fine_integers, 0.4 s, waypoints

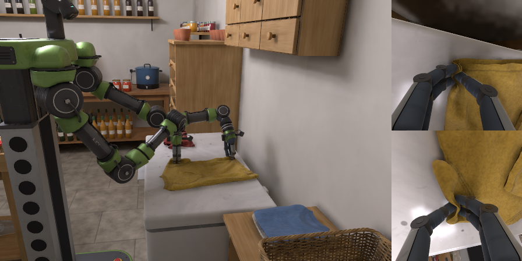R 493 115 876, 0 -13 -99, -2 -99 13, 0, tips 0 -9 145, 12 5 147, -12 5 147. L 786 136 869, 12 -4 -99, 14 -99 6, 0, tips 0 4 146, 12 -8 147, -12 -7 147. Base. Camera 392 -1189 1484, 14 94 -32, 99 -15 1
49311,11485,87609,30122,-267,-19,0,0,-851,14492,1152,531,14707,-1152,504,14696,78575,13598,86940,30808,2271,1875,0,0,376,14634,1152,-837,14744,-1151,-685,14672,0,0,0

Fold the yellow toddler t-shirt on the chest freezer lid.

49282,11287,89209,31464,-164,58,0,0,1892,12826,1151,-1920,13357,-1152,-1846,13411,78604,13796,88340,31683,2334,2425,33,0,-2227,13032,1151,1264,13642,-1151,1216,13670,-20,2,3
